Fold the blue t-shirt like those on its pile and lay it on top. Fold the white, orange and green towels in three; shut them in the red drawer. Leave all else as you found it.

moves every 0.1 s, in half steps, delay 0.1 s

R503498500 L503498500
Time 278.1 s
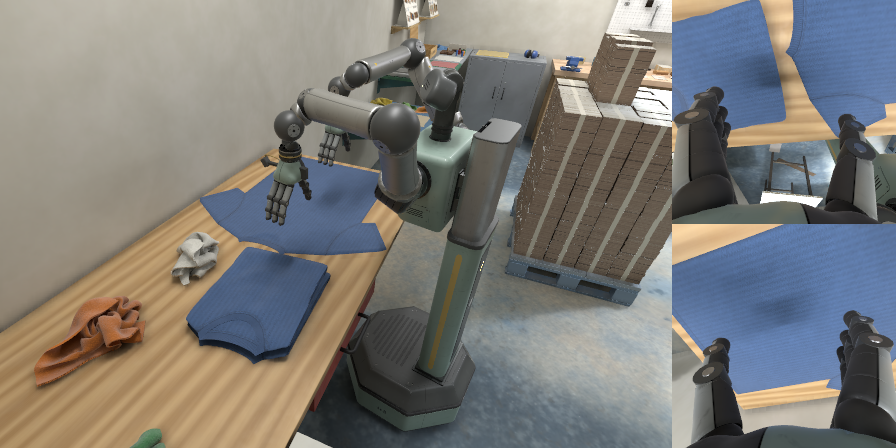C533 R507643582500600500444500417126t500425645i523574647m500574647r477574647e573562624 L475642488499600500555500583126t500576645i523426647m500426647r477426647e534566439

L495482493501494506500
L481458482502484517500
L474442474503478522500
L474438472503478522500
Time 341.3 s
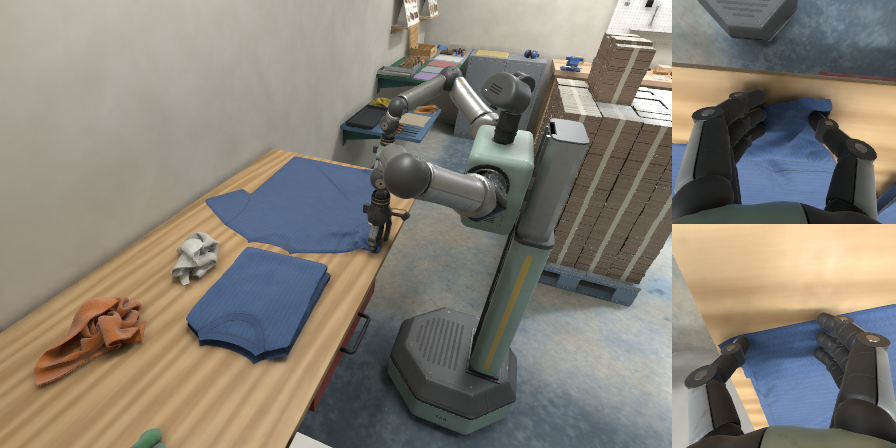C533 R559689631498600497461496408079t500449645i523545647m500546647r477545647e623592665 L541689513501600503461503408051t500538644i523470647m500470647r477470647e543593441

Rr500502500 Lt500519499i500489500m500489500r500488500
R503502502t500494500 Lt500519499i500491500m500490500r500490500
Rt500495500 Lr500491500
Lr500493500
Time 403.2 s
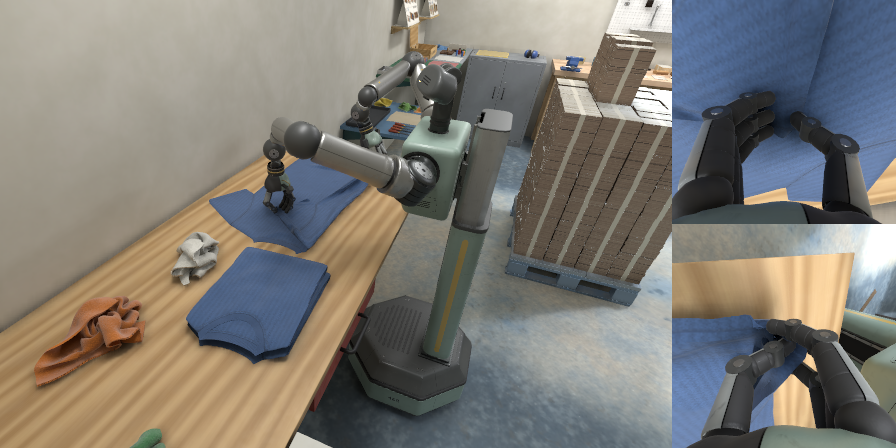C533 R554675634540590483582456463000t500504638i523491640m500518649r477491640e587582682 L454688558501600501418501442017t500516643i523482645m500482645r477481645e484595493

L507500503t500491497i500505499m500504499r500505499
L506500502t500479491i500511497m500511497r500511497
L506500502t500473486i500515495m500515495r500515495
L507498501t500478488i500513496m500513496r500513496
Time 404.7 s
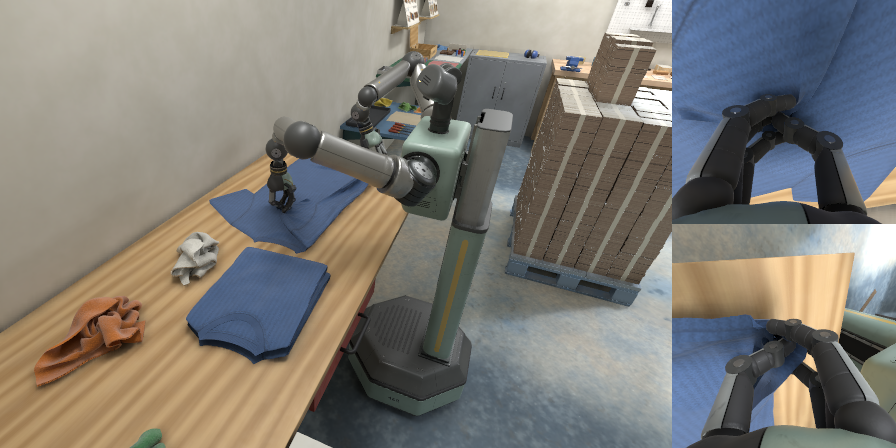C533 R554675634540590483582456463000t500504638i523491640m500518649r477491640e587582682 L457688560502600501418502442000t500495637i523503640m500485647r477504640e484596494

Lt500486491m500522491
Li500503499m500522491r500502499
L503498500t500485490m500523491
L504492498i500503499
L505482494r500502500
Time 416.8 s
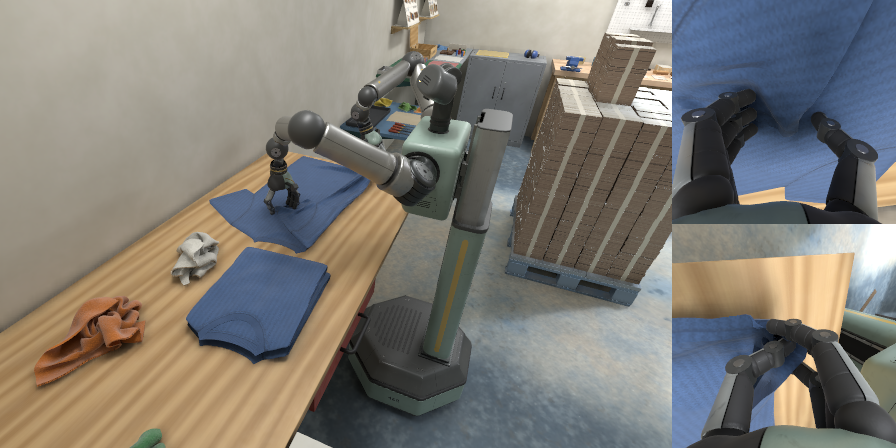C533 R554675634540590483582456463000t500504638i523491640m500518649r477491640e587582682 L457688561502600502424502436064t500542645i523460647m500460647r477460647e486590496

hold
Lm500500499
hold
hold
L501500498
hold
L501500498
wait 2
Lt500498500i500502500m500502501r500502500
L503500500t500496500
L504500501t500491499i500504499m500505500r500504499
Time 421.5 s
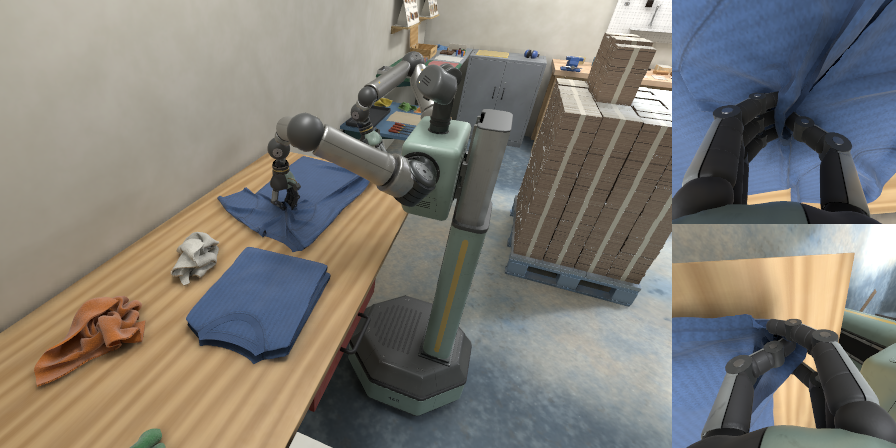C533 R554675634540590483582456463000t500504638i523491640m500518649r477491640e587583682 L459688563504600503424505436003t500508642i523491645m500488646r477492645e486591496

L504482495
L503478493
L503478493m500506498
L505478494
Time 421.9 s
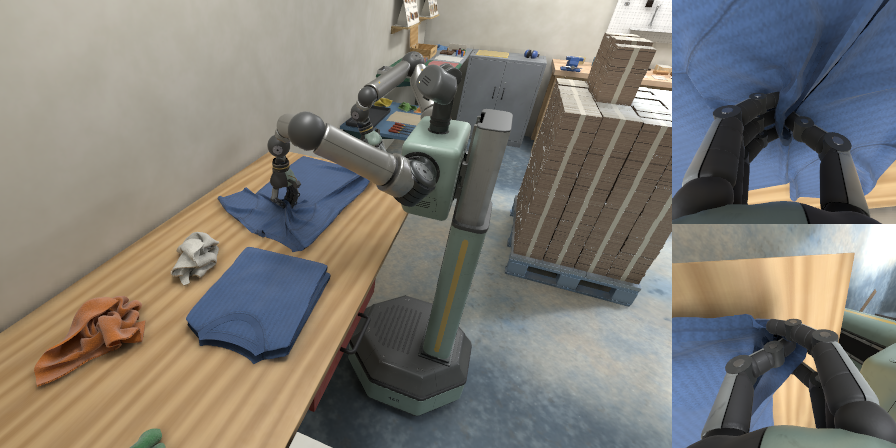C533 R554675634540590483582456463000t500504638i523491640m500518649r477491640e587583682 L460685562504600503424505435002t500508642i523491645m500488646r477492645e487590495

L505478494
L503478493
L503476493
L503476493
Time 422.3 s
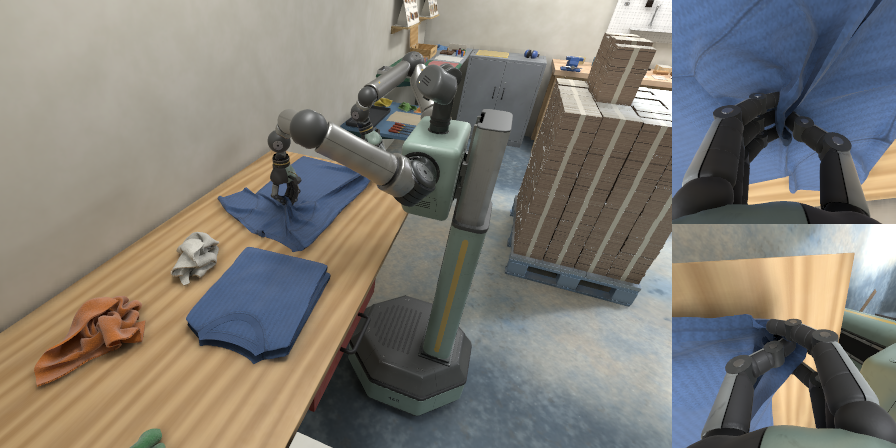C533 R554675634540590483582456463000t500504638i523491640m500518649r477491640e587583682 L460680561504600503424505436002t500508642i523491645m500488646r477492645e488588493

L505478494
L504488495
hold
hold
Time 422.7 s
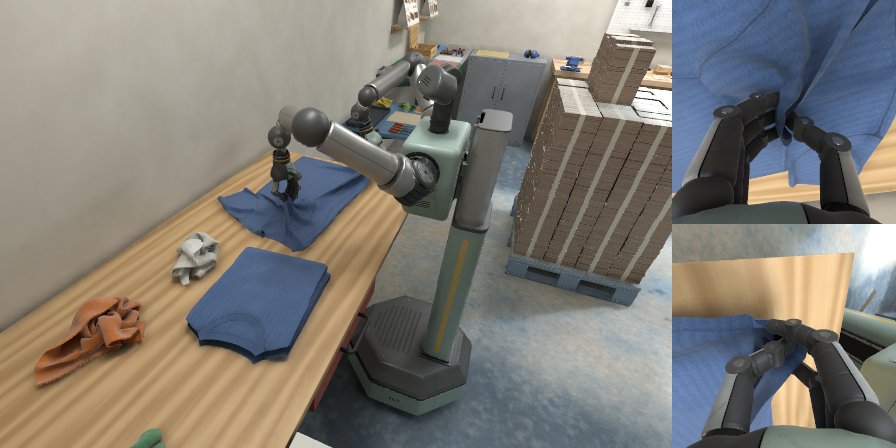C533 R554675634540590483582456463000t500504638i523491640m500518649r477491640e587583682 L461677560504600503424505436002t500508642i523491645m500488646r477492645e489586492

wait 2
L512468492499496502500
L521440483499490502500
L526432480500488500500e526468477
L530434478500488500500e529466477
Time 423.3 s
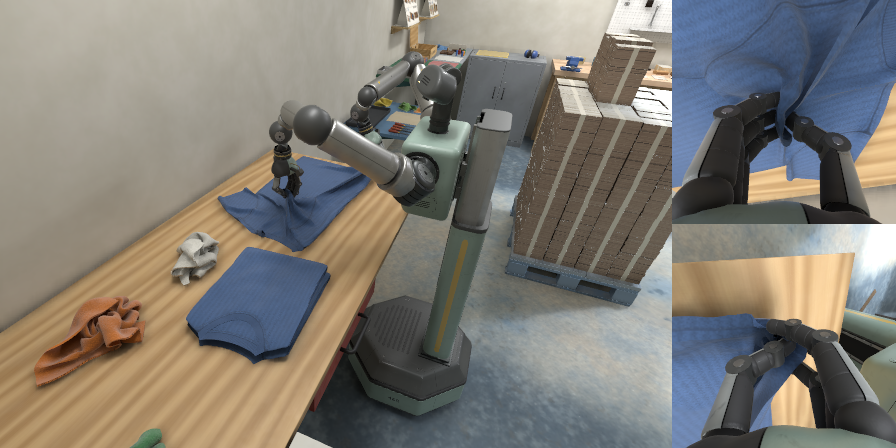C533 R554675634540590483582456463000t500504638i523491640m500518649r477491640e587583682 L463670558504600503426505433002t500508642i523491645m500488646r477492645e491583489

L534436476500488500500e536460477
L537442476500488500500e539462477
L540444473498488499500e538466474
L544448471498488499500e544466474
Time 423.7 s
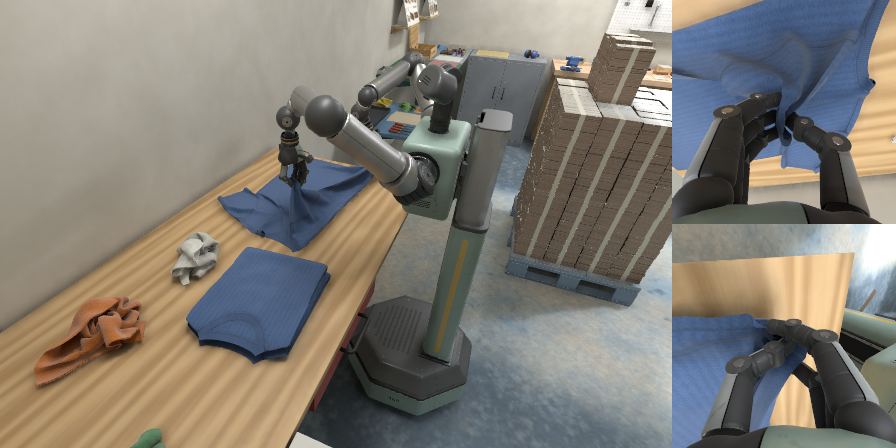C533 R554675634540590483582456463000t500504638i523491640m500518649r477491640e587582682 L470657553503600504433505426002t500508642i523491645m500488646r477492645e499575483

L548452469498490496500e540470476
L553458468496492492500e530482478
L556464468494496488500e522488485
L558468469494500485500e524486489
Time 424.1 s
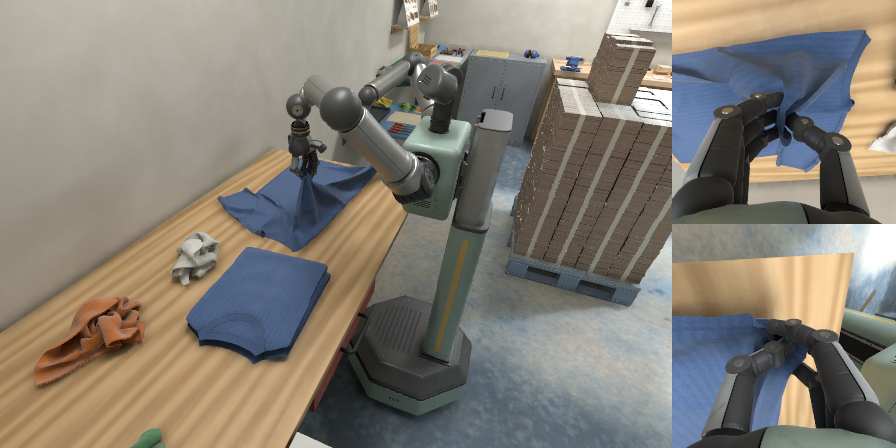C533 R554675634540590483582456463000t500504638i523491640m500518649r477491640e587582682 L480646547506600503439506421002t500508642i523491645m500488646r477493645e508569476

L561472472494500485500e532476492
L564476472492500484500e535476492
L567484471491500483500e525488492
L567492471492500481500e510498490
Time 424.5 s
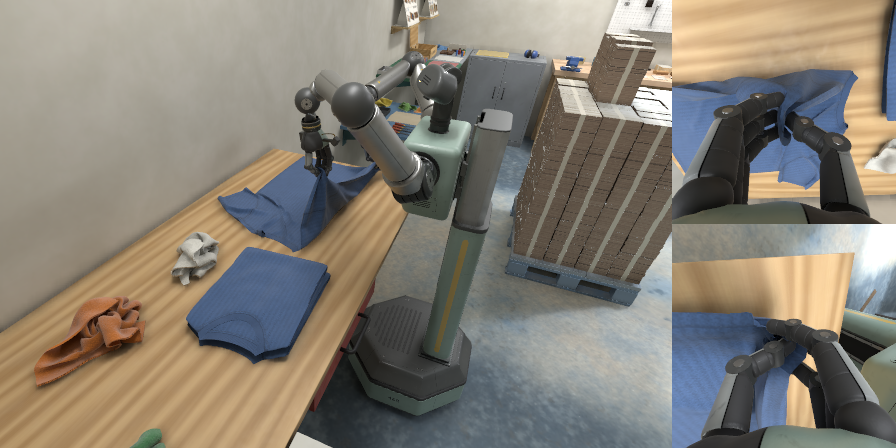C533 R554675634540590483582456463000t500504638i523491640m500518649r477491640e587582682 L494640540517599498440509421002t500508642i523492645m500488646r477493645e515565473

L564504472492500478500i500502500e499506489
L562516473490500477500e490512490
L560528476490500477500r500501499e483518489
L559536478492500478500t500495498e477524487
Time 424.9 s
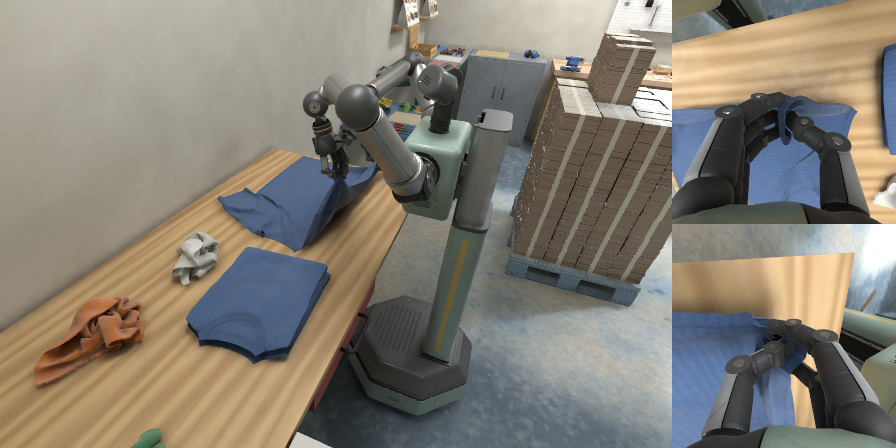C533 R554675634540590483582456463000t500504638i523491640m500518649r477491640e587583682 L508641534531595492441513420002t500508642i523493645m500488646r477493645e516566469

L555544480492500481500
L551550482492500481500r500501500
L548554485492500481500
L541552487494500485500
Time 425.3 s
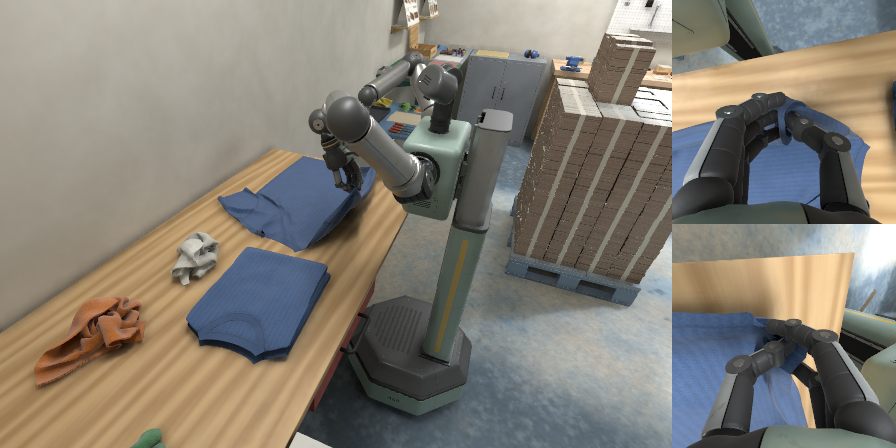C533 R554675634540590483582456463000t500504638i523491640m500518649r477491640e587582682 L520651530545588486444516419002t500507642i523493645m500488646r477493644e510573466

L525530492497500490500
L511508496
hold
hold
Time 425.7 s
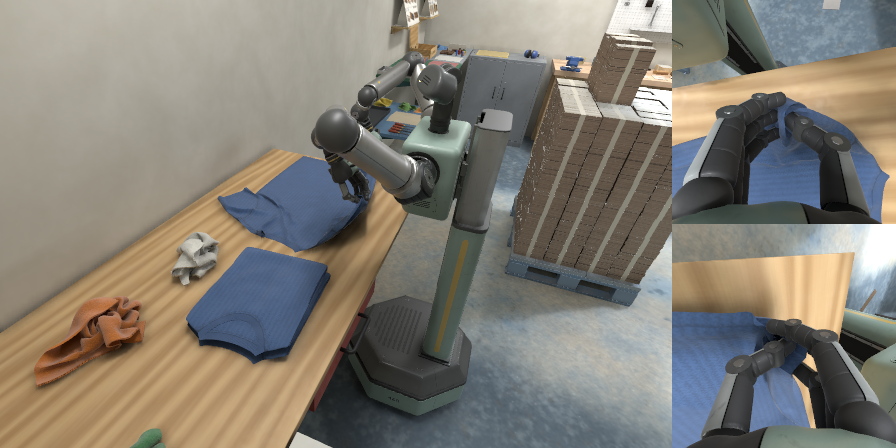C533 R554675634540590483582456463000t500504638i523491640m500518649r477491640e587582682 L526658528552584484445519419002t500507642i523493645m500488646r477493645e505578465

hold
hold
L502500501
hold
hold
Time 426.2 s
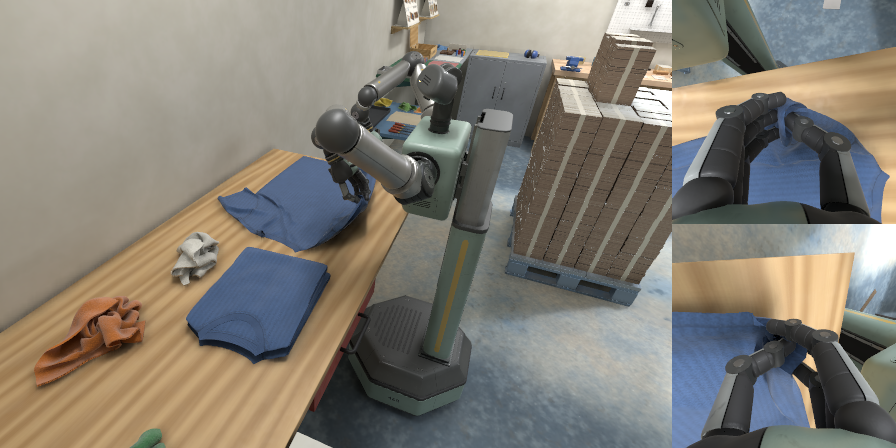C533 R554675634540590483582456463000t500504638i523491640m500518649r477491640e587582682 L526658528552584484445519419002t500507642i523493645m500488646r477493645e505578465

hold
R500498500502500501500 L497496500500500503500
R494494508503502505500 L482486503503500510500
R488492516504502511500 L468476508505500517500
R484490520506500515500 L460474512507500521500
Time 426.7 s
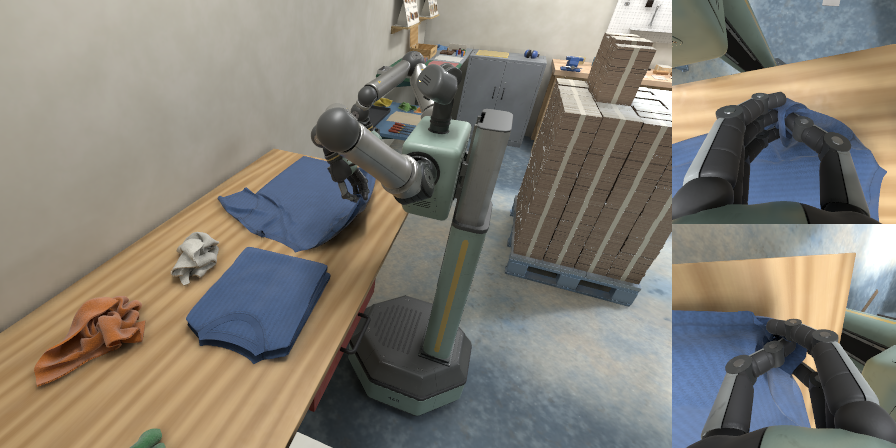C533 R553675634540590484582457463000t500504638i523491640m500518649r477491640e587582682 L525657528551585484445518419002t500507642i523493645m500488646r477493645e506577465

R484492520506500515500 L457478512508500522500
R482492519506500515500 L454482509508500522500
R483494517506500515500 L453484511510502523500
R483494517508500516500 L453488511508502525500
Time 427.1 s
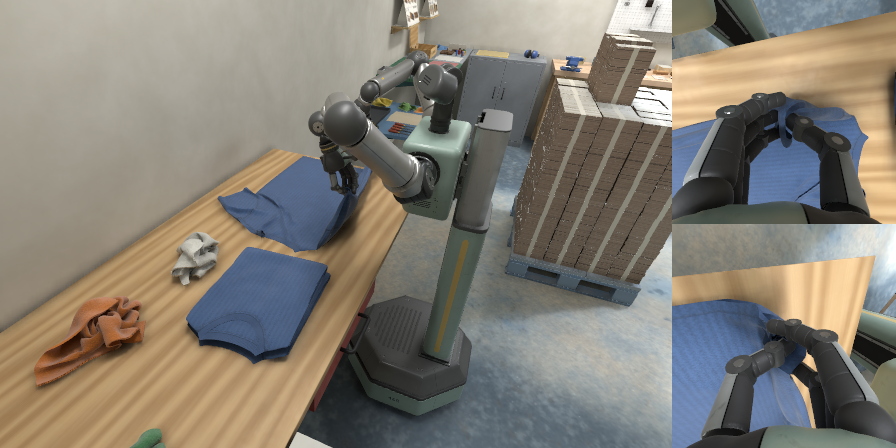C533 R549673639528595488586469460000t500504638i523491640m500518649r477491640e592582683 L514652531535593490442513420002t500507642i523493645m500488646r477493645e510573465

R485496516508500516500 L456492511507500523500
R483498515506500512500 L454496512507500521500
R483500515505500509500 L452500513508500519500
R484502513504500508500 L451508510508500516500e498500503
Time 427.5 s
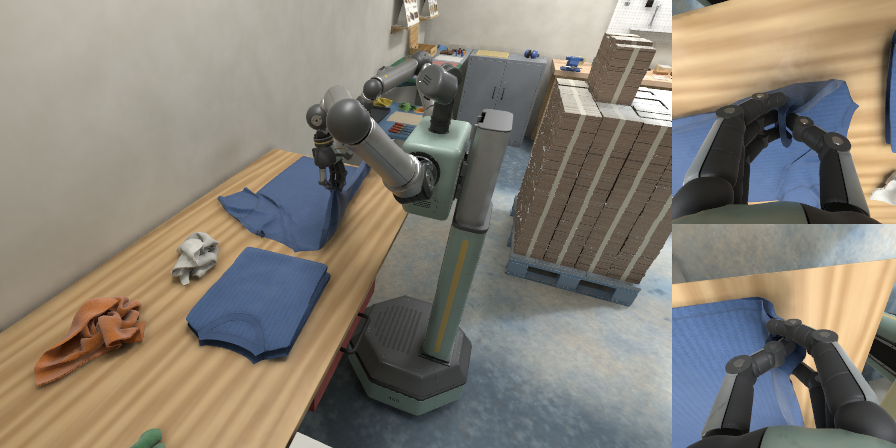C533 R544673643518598493589481459000t500504638i523491640m500518649r477491640e595582684 L503650534519598495440508421002t500508642i523493645m500488646r477493645e511572465

R486502512504500508500 L454514509506500515500
R487504510504500508500 L456516511504500514500
R488506508502500507500 L457518509506500512500
R488508508502500507500e500500500 L456522511506500512500
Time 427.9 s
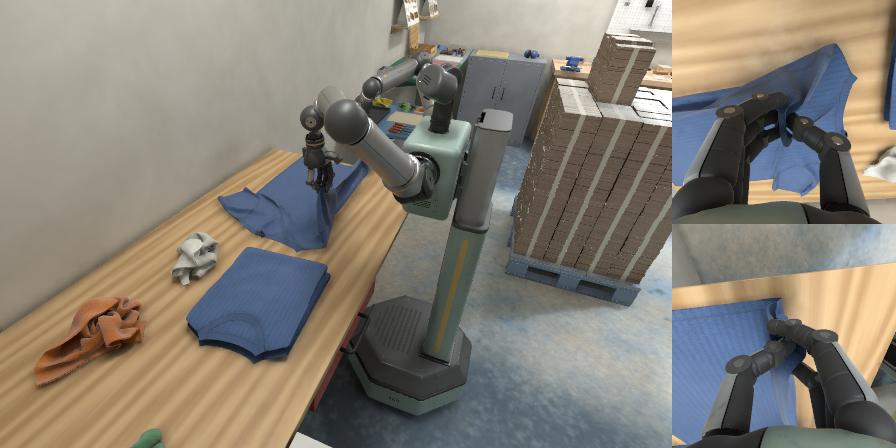C533 R541674646512599495590487459000t500504638i523491640m500518649r477491640e595583685 L491653536508600500439505421002t500508642i523493645m500488646r477493645e510573466

R488508508502500507500 L458526510504500514500
R489506507504500508500 L460526512506500515500
R491508508504500508500 L463526511507500513500
R491508508504500508500 L463528511506500512500e487510507
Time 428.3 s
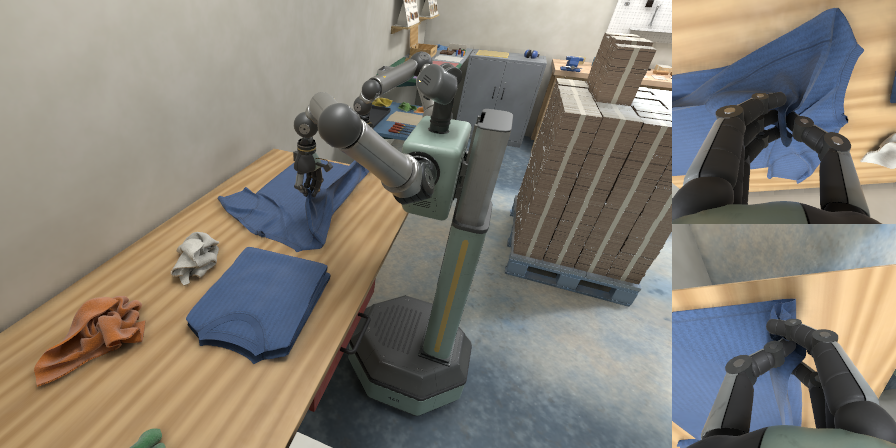C533 R537676648507600497591493458000t500504638i523491640m500518649r477491640e596583685 L481659539499600504439502421002t500508642i523493645m500488646r477493645e506576466

R491508505504500508500 L463532511504500511500
R491510505503500510500 L466532514503500510500
R492512507503500510500 L467536512504500508500
R495512506503500510500 L470538512504500508500e474528507
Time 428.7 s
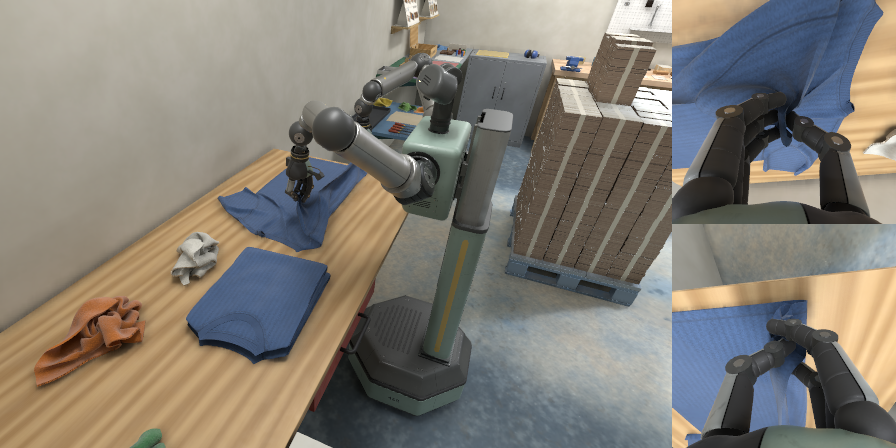C533 R535678649501600500591499458000t500504638i523491640m500518649r477491640e596585686 L472666542491599507439500421002t500508642i523493645m500488646r477494645e503578468

R495512503505500509500 L471540510504500508500e471536505
R495512503505500509500 L474540510504500508500e472532506
R496510502504500508500 L477540510504502508500e473532504
R499506502 L488524506e483522502
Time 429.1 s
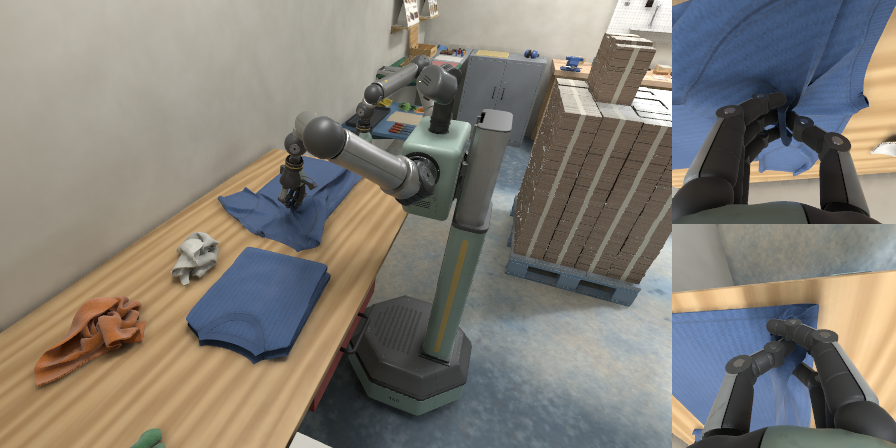C533 R533681651494600503591507459000t500504638i523491640m500518649r477491640e597587687 L465675545485599509439498421002t500508642i523493645m500488646r477494645e497585470

L497506500500500503500
hold
hold
hold
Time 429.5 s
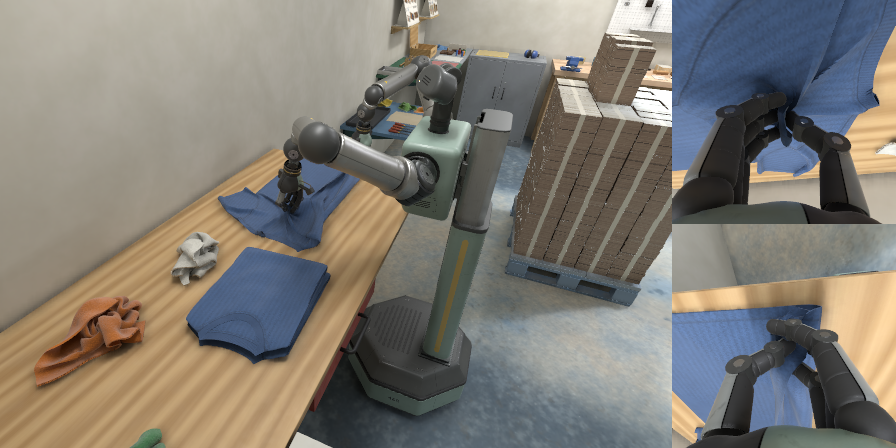C533 R532682651492600504591509459000t500504638i523491640m500518649r477491640e597587688 L463678546483598510439497421002t500508642i523493645m500488646r477494645e495588470

hold
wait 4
R505490497498500499500 L516474500498500496500
R508482493497500495500 L528450500497500490500
R510480490496500492500 L537442499496500489500
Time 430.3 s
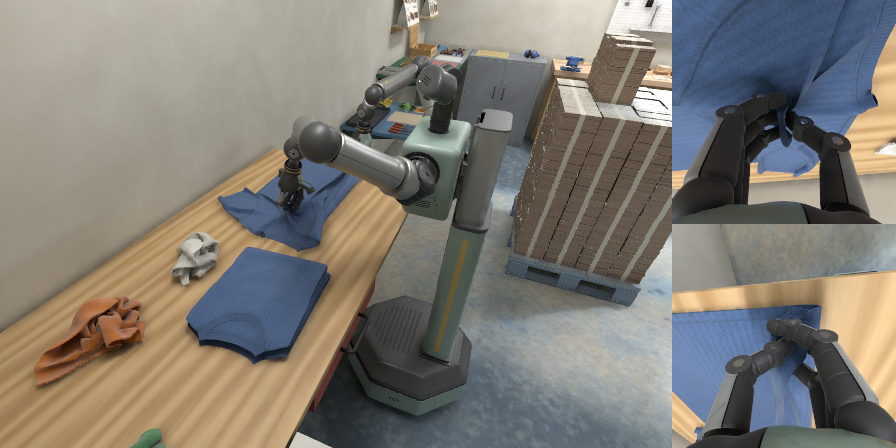C533 R533681651493600503591508458000t500504638i523491640m500518649r477491640e597587688 L464677546484598509439498421002t500508642i523493645m500488646r477494645e496587470

R512480489496500492500 L538446497494500488500
R510480490498500493500 L541450497493500487500
R512484492496500492500 L544452497493500487500
R514488488496500489500 L549458493494500485500e521468509
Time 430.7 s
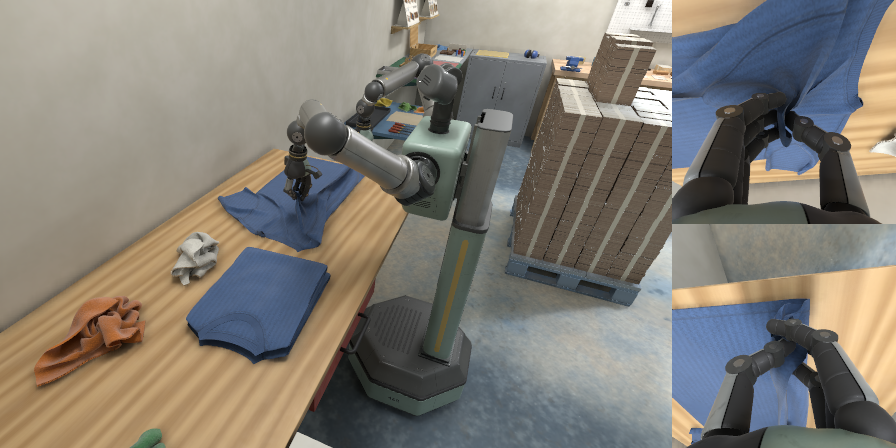C533 R535678649498600501591502458000t500504638i523491640m500518649r477491640e597585686 L472666545492599507439500421002t500508642i523493645m500488646r477494645e499581471

R517488488496500489500 L553464491494500485500e529460508
R518490487496500489500 L557472487494500485500e525470504
R520494488495500491500 L560476486492500484500e516484500
R518496487496500492500 L559482483492500484500e511492499
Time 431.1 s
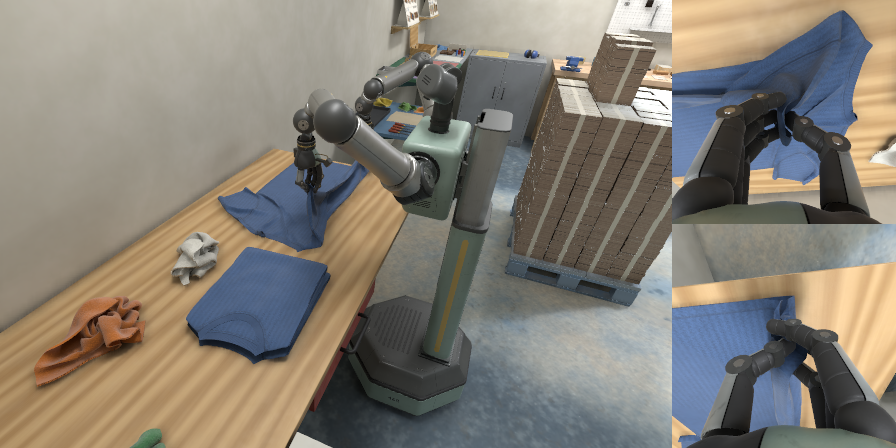C533 R538675646507600497591493459000t500504638i523491640m500518649r477491640e596583685 L485657543504600501439504421002t500508642i523493645m500488646r477494645e505574471

R518496487497500490500 L559484483494500485500e509494495
R521496486496500489500 L561484482494500485500e507496491
R521496486495500491500 L562488480494498485500e506498492
R521498486496500492500 L562490480494500485500
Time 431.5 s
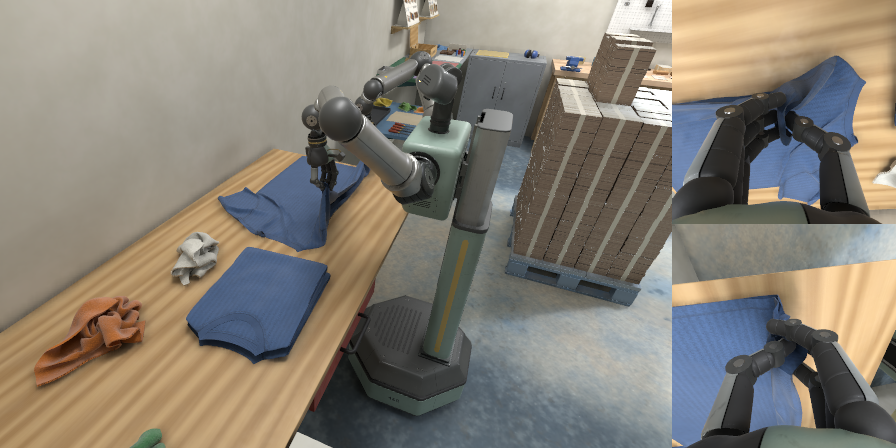C533 R542674643514599494590485459000t500504638i523491640m500518649r477491640e595582684 L498653540516599497439507421002t500507642i523493645m500488646r477494645e507573470

R523498487497502490500 L561494482494500485500
R524504486496502489500 L559504481492500481500
R524510483494500488500e488498496 L556514481490500474500
R522516485494500488500 L553526481490500474500t500495498
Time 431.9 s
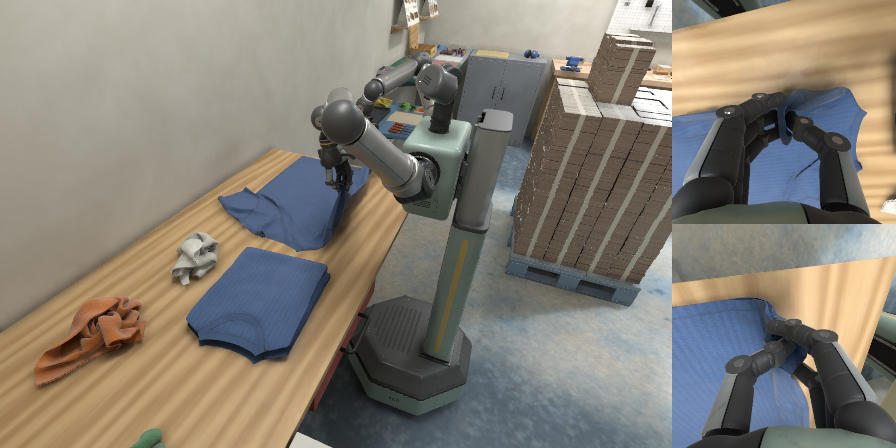C533 R547674641521597491588477459000t500504638i523491640m500518649r477491640e594583684 L511652536527596492440510420002t500507642i523493645m500488646r477494645e508574467

R522516489496500489500 L547532483490500477500
R513510493 L529520490494500485500
R505504497 Lm500507498
Rt500515490 Lr500501500
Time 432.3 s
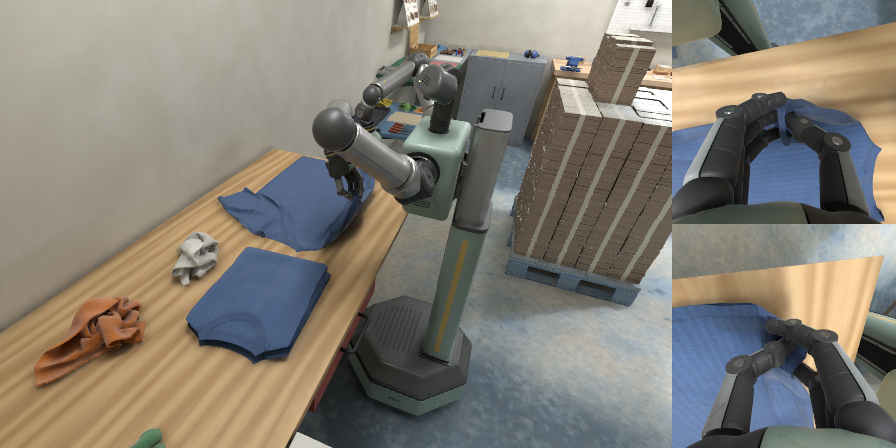C533 R551678638528595488586469460000t500504638i523491640m500518649r477491640e592583684 L521658532542589485442514419002t500507642i523493645m500488646r477494645e503578468

hold
hold
R495494503500500503500r500499499 L485492506504500508500i500501500e510488503
R485490509502500507500t500515489 L468482515508500516500e517480504
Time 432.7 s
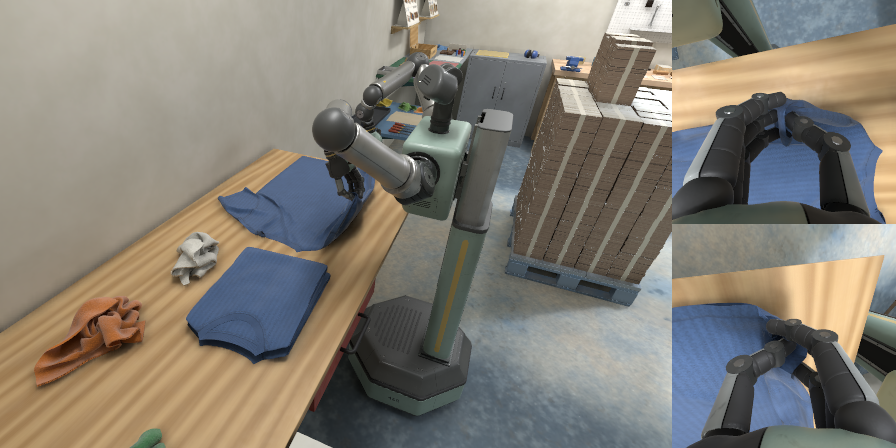C533 R551678638528595488586470460000t500505638i523491640m500519649r477491640e592583684 L521658532543589486443514419002t500507643i523493645m500488646r477494645e503578468

R480488512505500509500 L459478519508500522500t500494498
R478490511504500511500r500499500 L457480519510500523500
R480492509504500511500 L455486518510500523500
R481494511504500511500 L452492518510500523500i500501500m500508498r500502500
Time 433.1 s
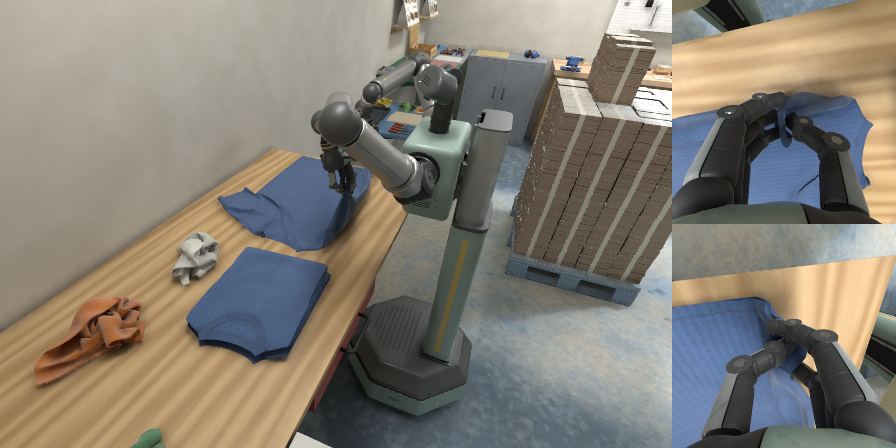C533 R547676640522597491588476459000t500505638i523491640m500519649r477491639e593583684 L512654536529595491441511420002t500507643i523494645m500487647r477494645e507575468

R483496509505500509500m500470488 L451498520508500522500
R483500509504500508500 L453502521508500519500i500502499e498494512
R484502508504500508500 L454510519506500515500t500493497r500502499e496496512
R487504507504500508500 L455516518506500515500e491502511
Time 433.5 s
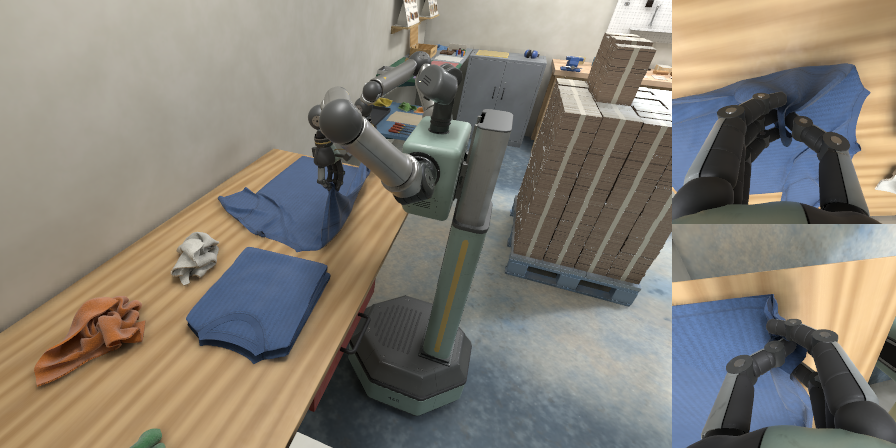C533 R542675643515599494589483459000t500505638i523491640m500519650r477491640e594583684 L501653541514599497439507421002t500507643i523494645m500488647r477494645e507573469

R488504506504500508500 L456520516506500515500
R488504506504500508500 L458522515506500515500
R489506507504500508500 L458524515506500515500
R491508505503500510500 L459526516506500515500
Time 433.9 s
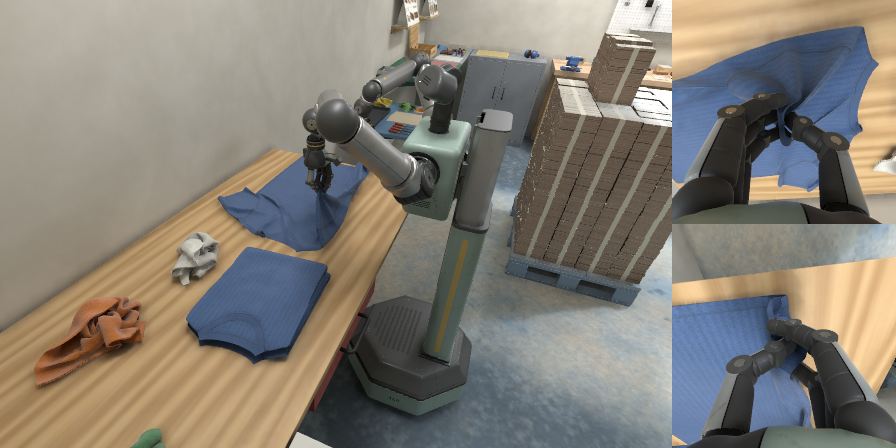C533 R539677644510599497590490458000t500505638i523491640m500519650r477491640e594583684 L490658545504600502439503421002t500507643i523495645m500487647r477495645e505575471

R491508505503500510500 L460528514506500515500
R491506505504500508500 L460530514506500512500
R493508505504500508500 L462532513506500512500e484510510
R495510503504500511500 L464536513505500509500e484510513
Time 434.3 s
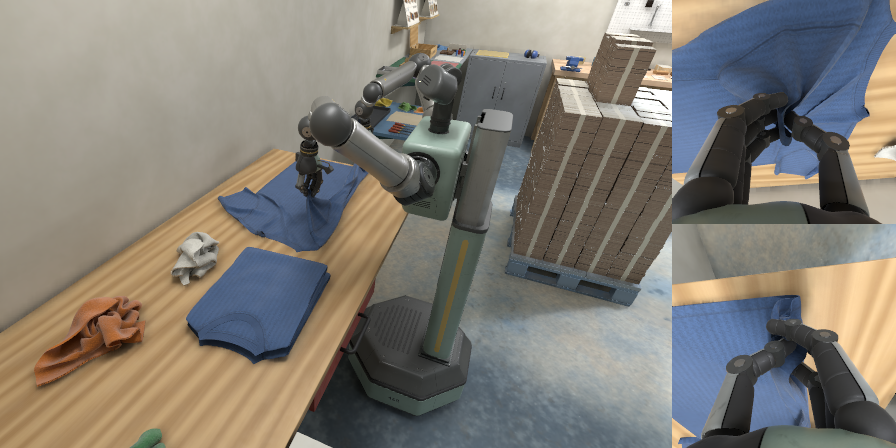C533 R536679646503600499591497458000t500505638i523491640m500519650r477491640e594584685 L480664549494600505439500421002t500507643i523495644m500487647r477495645e501578473

R495510503504500511500 L467536512504500508500
R495510503504500508500 L470540512504500508500
R496510502504500508500 L471542510505500509500
R496510502503500510500 L473542509505500509500
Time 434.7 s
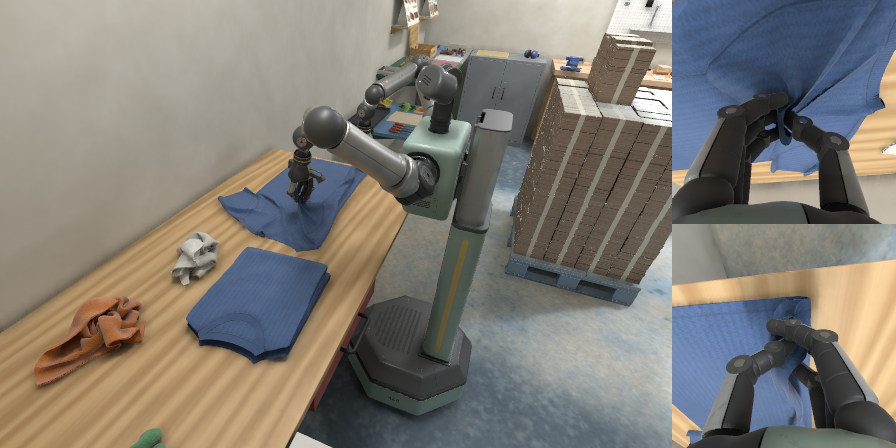C533 R535681647496600502591504458000t500505638i523491640m500519650r477491640e595586687 L472673552487599508439499421002t500507643i523495644m500487647r477495645e497581476

R499506502502500507500 L483528505502500507500e481524505
L496510502
hold
hold
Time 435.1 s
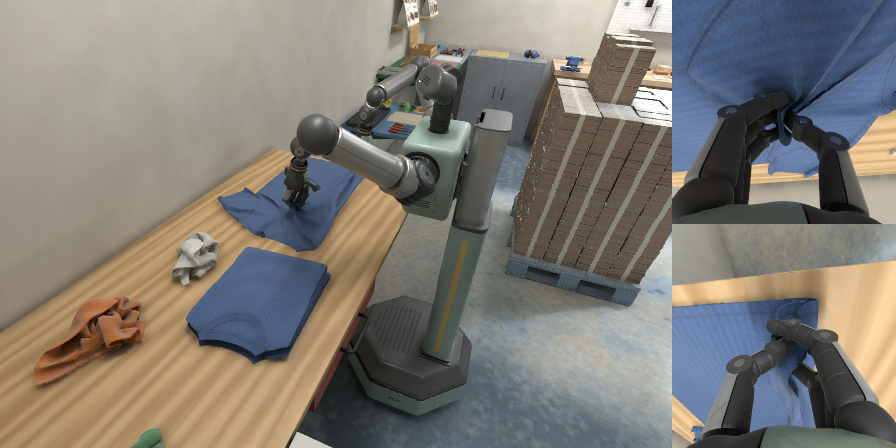C533 R534683648492600503590509458000t500505638i523491640m500519650r477491640e596587687 L468679553483598510439497421002t500507643i523495644m500487647r477495645e494585477

hold
hold
R500502503 L496502499
R498504506 L490506500
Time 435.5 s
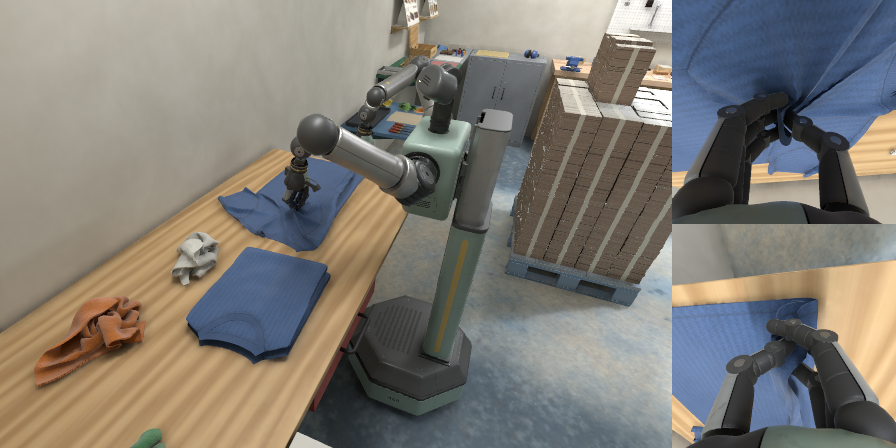C533 R534683648492600503590509458000t500505638i523491640m500519650r477491640e596587687 L468679553483598510439497421002t500507643i523495644m500487647r477495645e494585477

R497504507 L490508500
R497504510e498498499 L490510500
R498504509 L488508498
R498502506 L490506497e490516500
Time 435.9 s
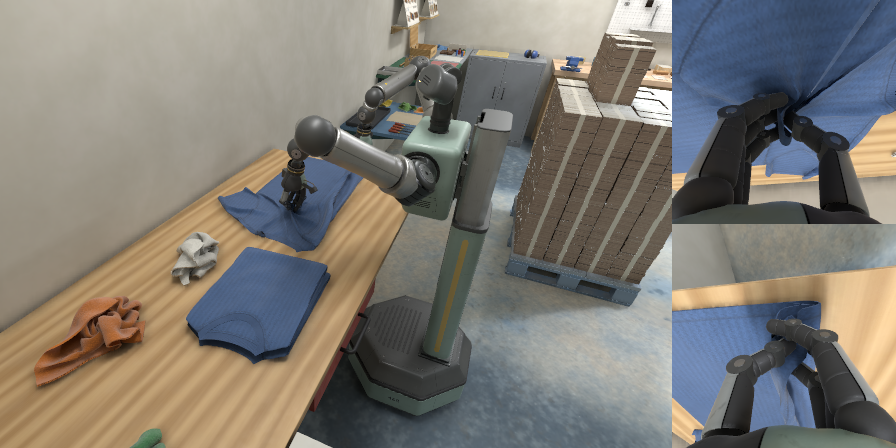C533 R533684650492600503590509458000t500505638i523491640m500519650r477491640e596588688 L465682553483598510439497421002t500507643i523495644m500487647r477495645e493586477

R499500504 L496504499
hold
L501498498
hold
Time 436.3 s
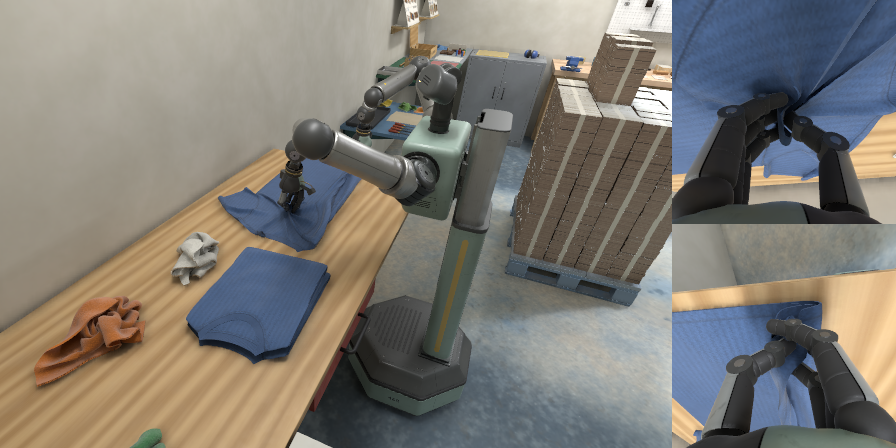C533 R532684651492600503590509458000t500505638i523491640m500519650r477491640e596588688 L464683553483598510439497421002t500507643i523495644m500487647r477495645e491588477

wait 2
Rt500513491i500501500m500472489r500501500 Lt500494498
Rt500502499i500508504m500480493r500508504 Lt500499499i500498501m500506498r500498500
Rt500488505i500516506m500488496r500517506 Lt500503501i500496502m500503499r500495502
Rt500483506i500518506m500492497r500518506 Lt500505501i500495502m500502499r500495502
Rt500482506m500491496r500516504 Lm500502499
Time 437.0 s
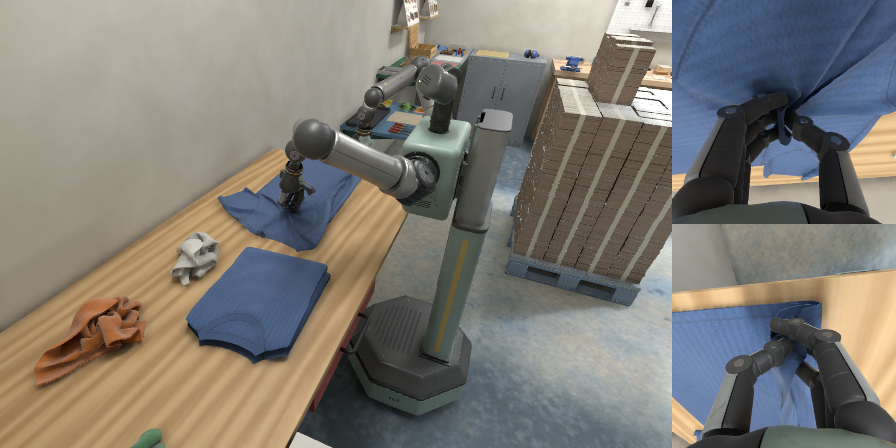C533 R532684651492600503590509458000t500503639i523497643m500518650r477497643e596588688 L464682553483598510439497421003t500508644i523493645m500488647r477493645e492588477

Rt500485505i500507502m500493496r500507502 Lt500504501m500502499
Rt500490503m500495498 Lt500503501r500499500
Rt500498501m500499500 Lt500501501m500501500
R500500500t500500499i500503500m500504501r500502500 Lt500502500i500497500m500498500r500497500
